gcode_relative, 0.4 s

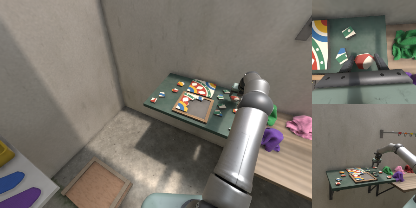R 737 -384 65, 37 -16 -91, -40 -92 0, 63. Camera 14 153 664, 72 4 -70, 5 -100 0

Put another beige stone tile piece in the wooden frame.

G91 G1 X-11.8 Y102.8 Z4.2 A-0.2 B-0.1 C-16.1 S58.1
